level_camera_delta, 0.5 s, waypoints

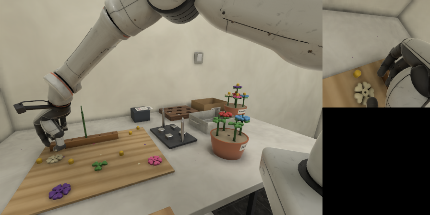R -430 306 516, 0 100 0, -85 0 52, 31, tips 22 30 158, 23 103 160, 9 62 105, -14 57 94, -30 56 84. Base. Camera 365, 0 27 96, 100 1 0

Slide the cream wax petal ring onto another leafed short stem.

R500549499500500500501m500500500r500500499l501500500 B500500500
